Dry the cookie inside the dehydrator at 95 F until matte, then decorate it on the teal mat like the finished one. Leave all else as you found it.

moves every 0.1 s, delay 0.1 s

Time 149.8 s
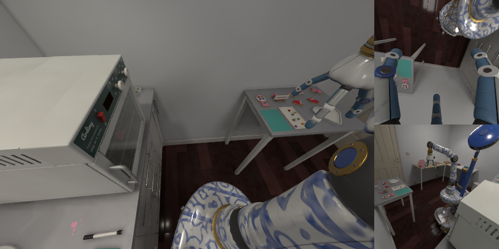C550 R595567317499600500404499526142t500418647i571541647m429541647e548532257 E515550

hold
Rt500506500i495497500m505497500
R499500500t500512500i490494500m510494500
Rt500511500i490494500m510494500
Rt500509499i491495499m509495499
Rt500506500i491495500m509495500
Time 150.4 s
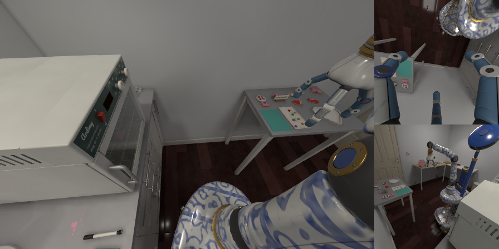C550 R595567317499600500404499526122t500431647i559534647m441534647e548532256 E515550

Rt500505500i490495500m510495500
Rt500506500i490494500m510494500
Rt500507500i490494500m510494500
Rt500508500i490494500m510494500
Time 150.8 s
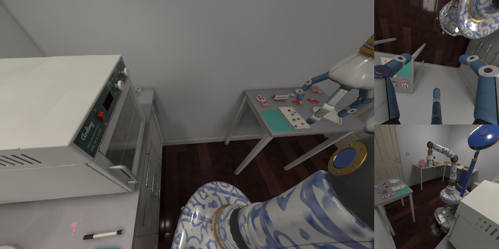C550 R595567317499600500404499526099t500438647i548528647m452528647e548532256 E515550

Rt500508500i490494500m510494500
Rt500508500i496498500m504498500
Rt500508500i496498500m504498500
Rt500509500i497498500m503498500
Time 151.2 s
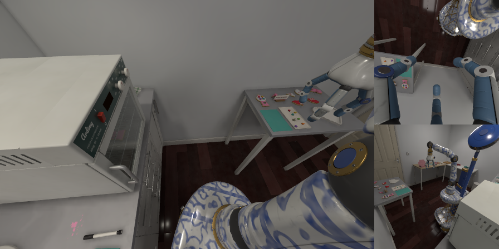C550 R595567317499600500404499526080t500448647i540523647m460523647e548532256 E515550

Rt500501500i499500500m501500500
Rt500508499i488493498m512493498
Rt500503500i499499500m501499500
Rt500507499i492495498m508495498
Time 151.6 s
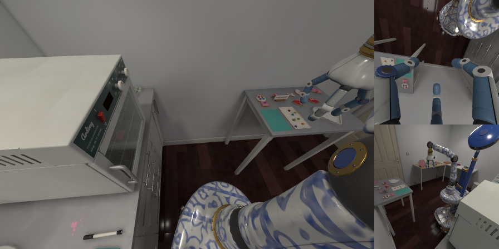C550 R595567317499600500404499526064t500456646i533519646m467519646e548532256 E515550

Rt500501500i504502500m496502500
hold
Ri505503501m495503501
hold
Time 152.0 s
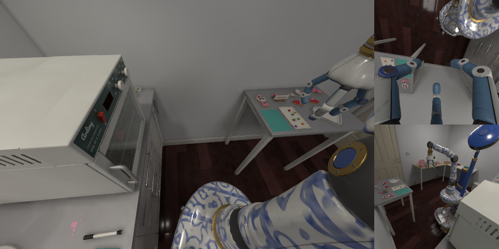C550 R595567317499600500404499526068t500457646i536521646m464521646e548532256 E515550

hold
hold
B501498503
B505491511
B510482523
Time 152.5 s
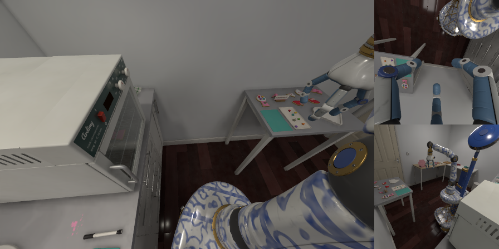C550 R595566317500600500404500526069t500457646i537521647m463521647e549532257 E515550

B515473535
B519465545
B524458554
B528452563
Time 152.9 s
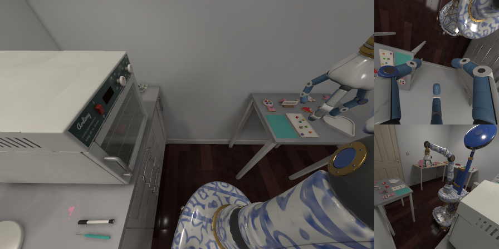C550 R595566317499600500404499526069t500457646i537521647m463521647e548532257 E515550

B532447570
B534443574
B535442576
B536441578
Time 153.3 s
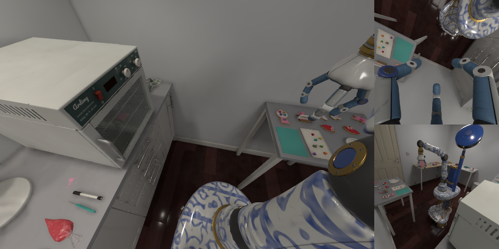C550 R595567317499600500404499526069t500457646i537521647m463521647e548532257 E515550

B536441579
B535442576
B532446571
B529450566
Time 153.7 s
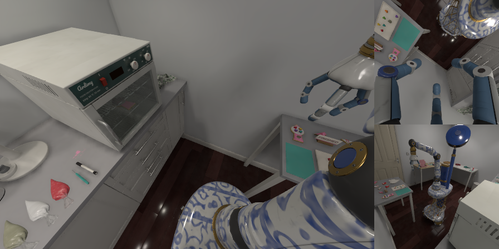C550 R595567317499600500404499526069t500457646i537521647m463521647e548532257 E515550

B525456557
B521463548
B517470539
B512479527
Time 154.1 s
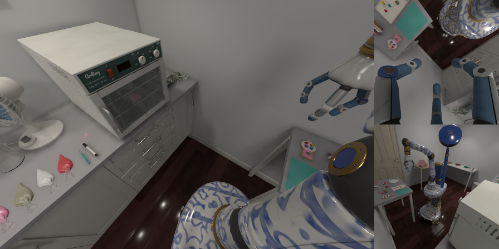C550 R595567317499600500404499526069t500457646i537521647m463521647e548532256 E515550

B507487516
hold
hold
hold
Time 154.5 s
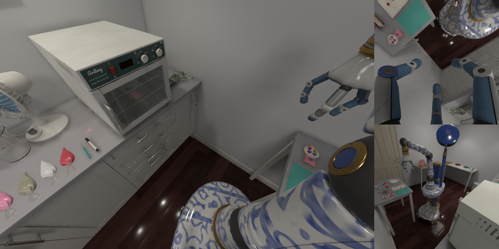C550 R595567317499600500404499526069t500457646i537521647m463521647e548532257 E515550

hold
hold
R498501503501500501500
R492503511503501503500
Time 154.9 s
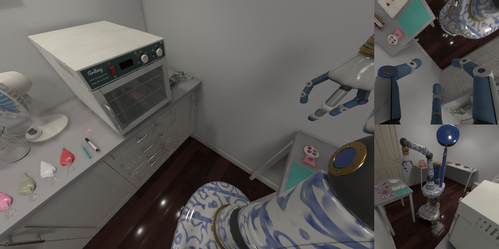C550 R595567317499600500404499526069t500457646i537521647m463521647e548532257 E515550

R482507525507503507500
R470510538510506512500
R456511551513509519500
R442509560514512526500
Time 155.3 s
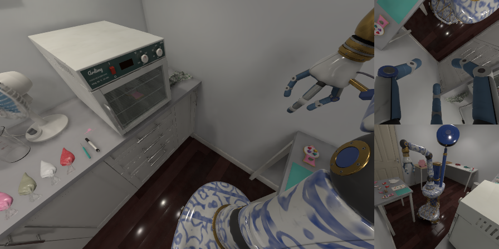C550 R582570333483598514408479533070t500457646i537521647m463521647e550533258 E515550

R427504564512515533500e505502511
R415497565508519539500
R405489564502522546500
R404483558493524551500e501503518
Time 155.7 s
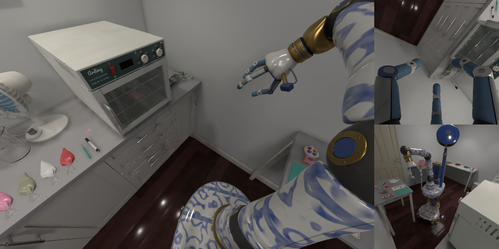C550 R547569360443575534443434550070t500457646i537521647m463521647e553534264 E515550

R405478552484525555500e496504521
R410477547476524555500e492504520
R420480541469523555500e490505520
R432487536465520551500e488505519
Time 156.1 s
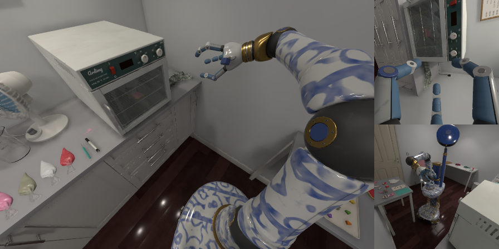C550 R508560381415531543519443580070t500457646i537521647m463521647e551536273 E515550

R440495533462518548500e485505518
R450502528461515542500e484504515
R459509522463513536500e484504512
R468513517469511529500e485503509
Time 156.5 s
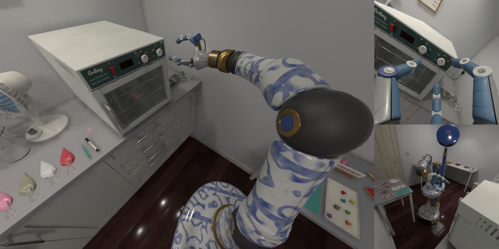C550 R486559394416504554554515583070t500457646i537521647m463521647e545538281 E515550

R475514512475508523500e487503507
R483511508482506516500e491502505
R491507505489504508500e495501502
R497503501496501503500
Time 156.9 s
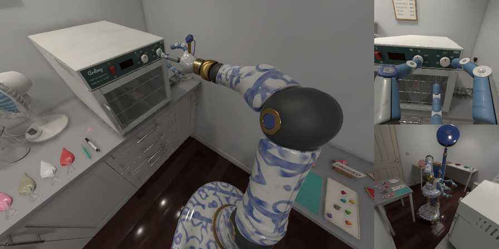C550 R479564398421500561553549569070t500457646i537521647m463521647e541539283 E515550

hold
hold
R500499500
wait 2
R498501507500501500500t500505500i496497500m504497500
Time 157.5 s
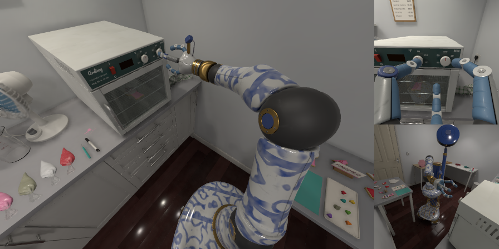C550 R479564398421500561553550569070t500457646i537521647m463521647e541539283 E515550

R494502517
R489504526500501500500i496497500m504498500
R487504529t500505500i495498500m505498500
R486503525500501500500i496498500m504498500
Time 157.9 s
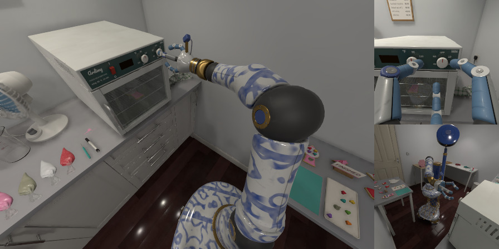C550 R475565406421500562553550568061t500462646i533519647m467519647e539543292 E515550

R486501519t500506499i492496498m508496498
R487500514t500502500i498499500m502499500
R487500512t500507499i492495498m508495498
R490500508t500499501i502501501m498501501
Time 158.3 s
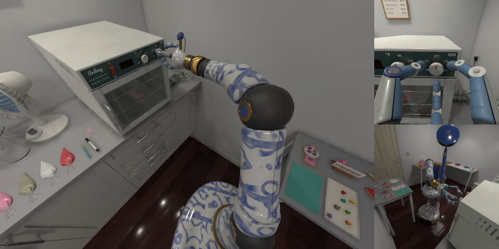C550 R470566414421500562554550568049t500467646i528516646m472516646e537548298 E515550

hold
hold
Rt500501500i500500501m500500501
Rt500507500i494497500m506497500
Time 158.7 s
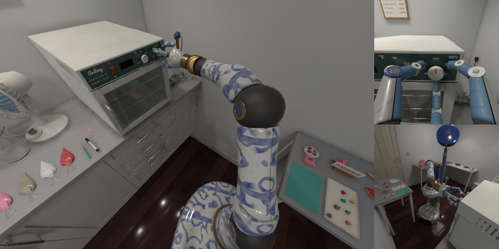C550 R468566416422500562554550568051t500467647i529517647m471517647e536548299 E515550

Rt500512500i489494500m511494500
Rt500512500i489494500m511493500
Rt500503499i496497499m504497499
Rt500508496i490494494m512493494
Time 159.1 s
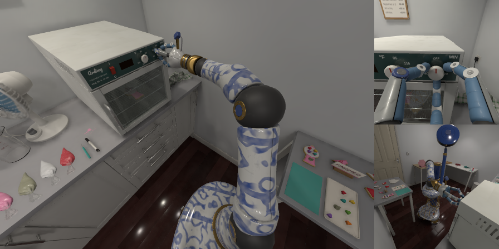C550 R468566416422500562554550568031t500477647i519511647m479513648e537548299 E515550

Rt500513493i484491490m518489489
R500499500t500514493m519489489
Rt500515493i483490491m520488489
Rt500517492i481489489m522486487
Rt500519491i479487487m525484484
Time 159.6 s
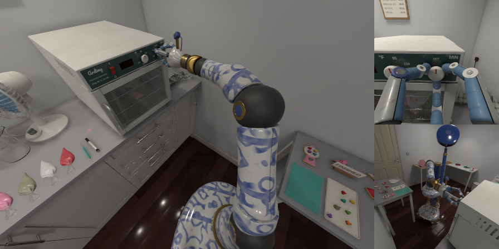C550 R468566416422500562554550568027t500478645i517510645m480512646e537549299 E515550

hold
R501499499497501502500
R501499499493500505500i479488488m524484485
R502499499488500510500
R502499499482500514500
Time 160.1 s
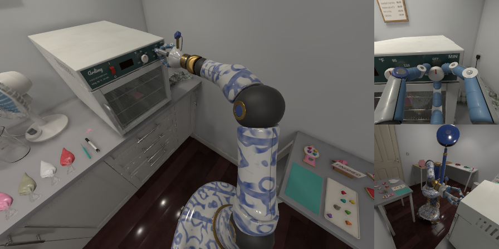C550 R467566416422500562550560563027t500478645i518509645m481513646e537549299 E515550

R502499499476500518500
R502499499474500520500t500518491i478490487m522481484
R502499499473500521500
R502499499472500522500
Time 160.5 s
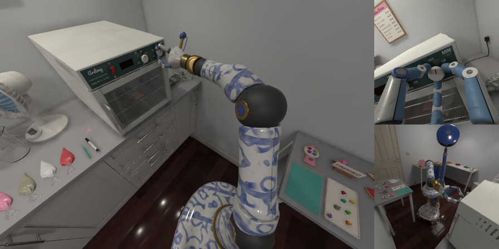C550 R467566416422500563529589536027t500478645i518509645m482514646e538549299 E515550

R502498499473499521500
R502498499474499520500i477491487
R502498499476500518500m521480484
R502498499480500516500
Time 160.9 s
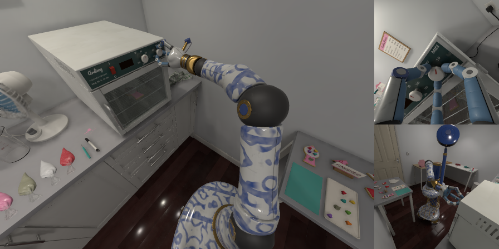C550 R467566416422500563501600500027t500479645i518509645m482514646e539549300 E515550

R502498499485500512500
R502498498489500508500i477491488m521479485
R502498498493500505500
hold
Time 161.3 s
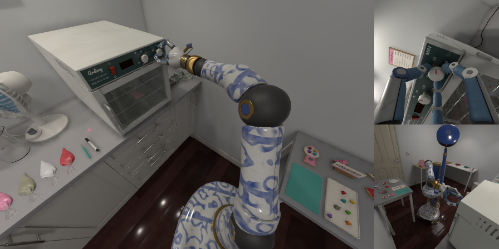C550 R468567416422500563488598484027t500479645i518510645m481513646e540549300 E515550

Rm521478484
hold
hold
hold
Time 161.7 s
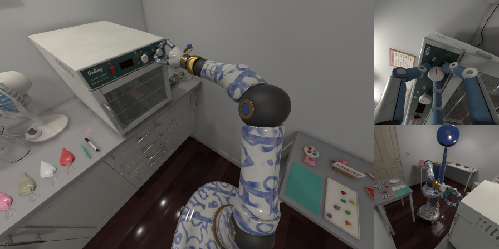C550 R468567416422500563487598484027t500479645i518510645m481513646e540549300 E515550

Rt500512495i485494493m516487491
Rt500503499i496498499m504496499
Rt500499500i501500500m499500500
Rt500498500i501500500m499500500
Ri501500499m499500499
Rt500498500i501501499m498500499
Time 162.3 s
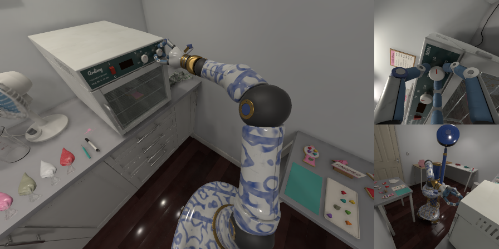C550 R468566416422500563487598484033t500477645i520512646m479515647e540549300 E515550

Rt500494500i506503499m495501499
Rt500493501i507504501m493501500
R500500500t500494501m495501500
hold
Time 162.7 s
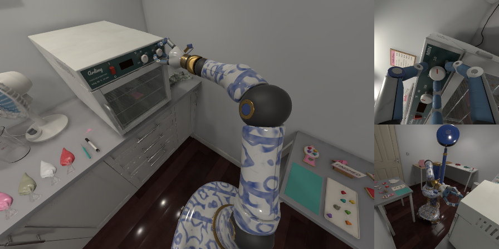C550 R468566416422500563487598484045t500470646i526515646m473516646e540549300 E515550

R503500498
R511500491t500499500
R515499482501499500500t500503500i497498500m502498500
R507499470502499499500t500504500i496498500m503498500
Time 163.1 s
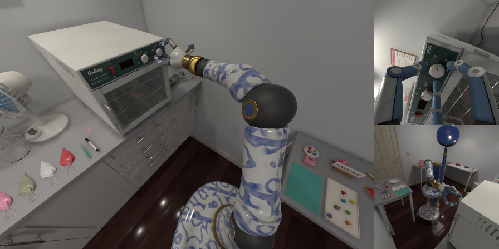C550 R471566412422500563487598484047t500469646i527516646m472516646e542546296 E515550

R492498462503498497500t500504500i496498500
R478497458504497496500t500504500i496498500m503498500
R470497458504497497500t500504500i496498500m503498500
R467497458504497497500t500504500i496498500m503498500
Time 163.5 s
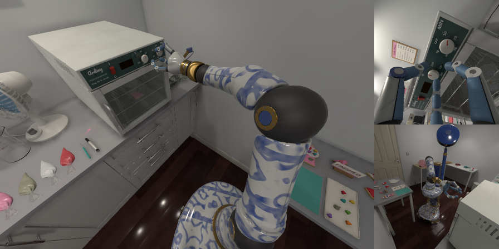C550 R464565395420500560491599489037t500475646i522513646m476514646e540539284 E515550

R467497459505497496500t500504500i496498500m503498500
R467497458505496496500t500504500i496498500m503498500
R467497459505496497500t500504500i496498500m503498500
R468497461504497497500t500504500i496497500m504498500
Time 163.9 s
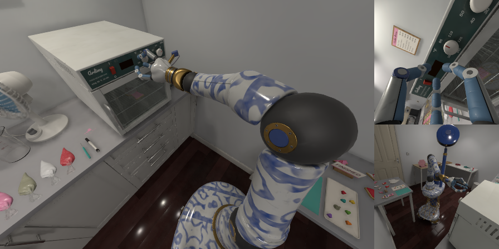C550 R450564378417500556497600496027t500480646i518511646m479512646e537536274 E515550

R468498466504498497500t500504500i496497500
R469498478t500504500i496497500m504498500
R470499491501499499500t500504500i496498500m504498500
R476499500500499500500t500504500i496498500
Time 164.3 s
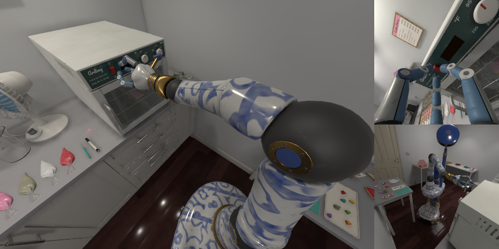C550 R436563368416500555500600500017t500485646i513508647m483509646e535535272 E515550

R482499503t500504500i496498500m504498500
R488498504t500504500i496497500m504498500
R492497505t500504500i496497500
R493497505t500504500i495497500m504498500
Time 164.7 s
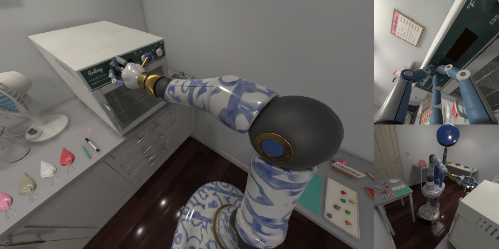C550 R431563369416500554500600500007t500490646i508506646m488507646e532537275 E515550

R491497505t500504500m504498500
Rt500504500i497498501m504498500
R498500501t500505500m503499501
R505500495i499499501m503498501
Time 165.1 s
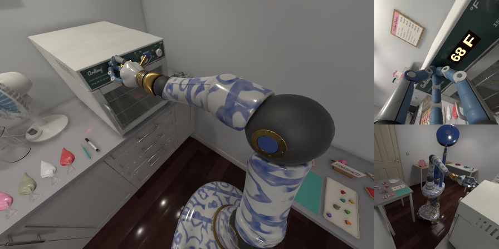C550 R430562370416500554500600500000t500492648i504503646m491505646e532537276 E515550

R514500489501500500500m504498500
R524500486503500498500i498498499
R527500488505499495500t500507497i493495496m506497497
R524502497509499492500i494495497
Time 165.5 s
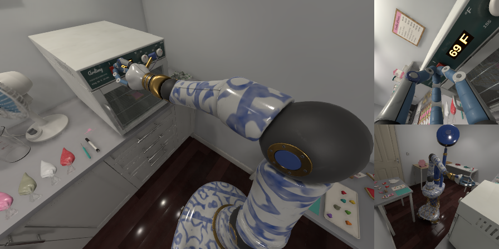C550 R438562365416501554503600504000t500493648i505504648m492504648e536534268 E515550

R522503505512499489500t500506497m505497497
R521502509514498488500i495496497
R521502509514498488500t500505497
R521502509514498488500
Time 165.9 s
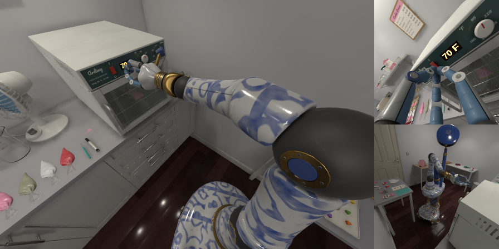C550 R447563368415505552519595523000t500493648i505504648m492504647e538534266 E515550

R520502509514498488500
R520502509514498488500i494496496m505497497
R521503509514497488500
R521502509514497488500i495497496
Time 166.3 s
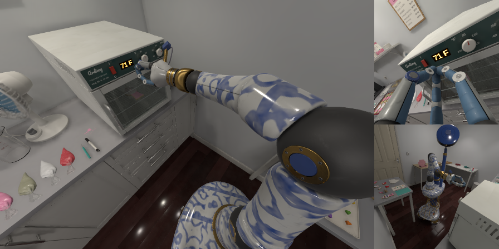C550 R456564371414509550534584543000t500493648i505504647m492504647e539534267 E515550

R521502509514497488500t500505497
R520502509514497488500i495497497
R521502509515497489500
R520502509514496489500
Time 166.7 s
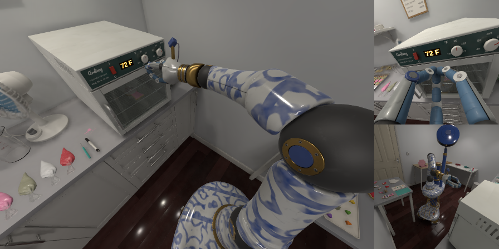C550 R465565375414514549545565561000t500493647i505505647m492504647e540534268 E515550

R518502508512496490500
R514501506510497492500
R509501504507498495500
Rt500504497
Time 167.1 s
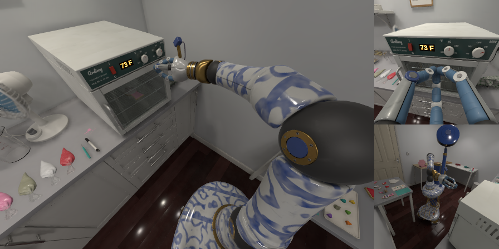C550 R471566377413517547549550572000t500493647i505505647m492504647e541535270 E515550

R502500501i495497497
hold
hold
hold
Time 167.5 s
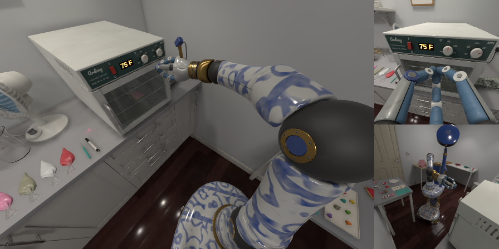C550 R472566378413517547549550572000t500493647i505504647m493504647e541535270 E515550

hold
hold
hold
hold
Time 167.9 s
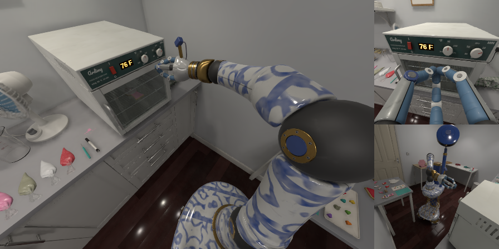C550 R472566377413517547549550572000t500493647i505504647m493504647e541535270 E515550

hold
hold
Rt500504498i495498497
hold
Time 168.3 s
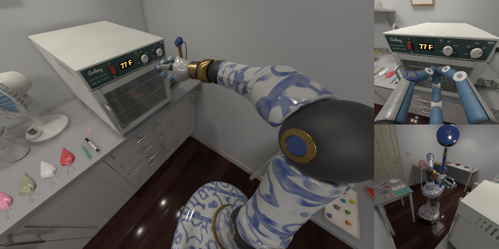C550 R472566377413517547549550572000t500493647i505504647m493504647e541535270 E515550

Rm504498497
hold
hold
hold
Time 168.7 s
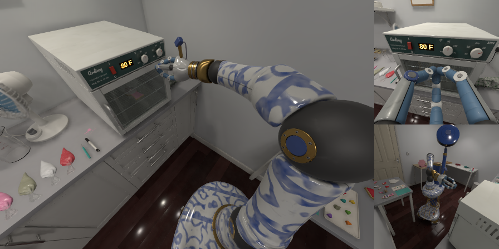C550 R472566377413517547549550572000t500493647i505504647m492504646e541535270 E515550

Ri496498498
hold
hold
hold
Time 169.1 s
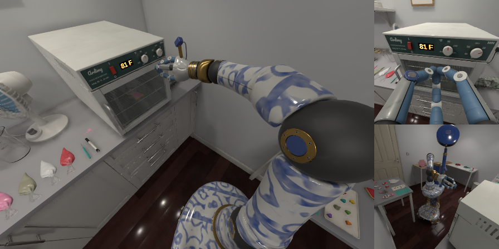C550 R472566377413517547549550572000t500493647i505504647m492504646e541535270 E515550

hold
hold
hold
hold
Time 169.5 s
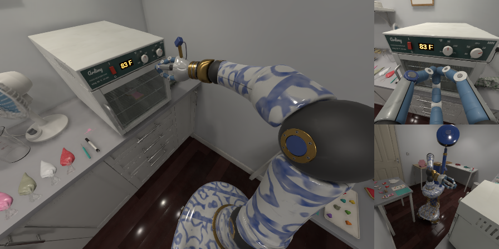C550 R472566377413517547549550572000t500493647i505504647m492504646e541535270 E515550

hold
hold
hold
hold
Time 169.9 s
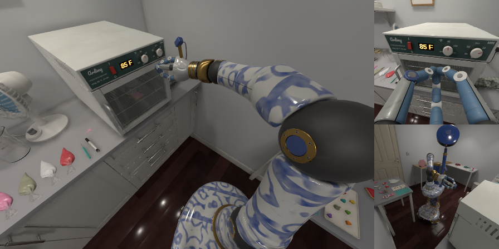C550 R472566377413517547549550572000t500493647i505504647m492504646e541535270 E515550

hold
hold
hold
hold
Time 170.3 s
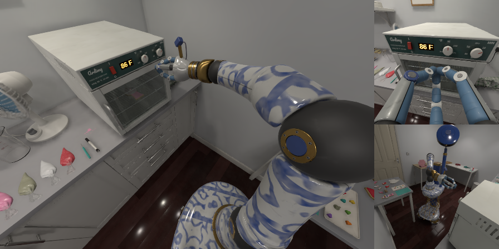C550 R472566377413517547549550572000t500493647i505504647m492504646e541535270 E515550

hold
hold
hold
hold
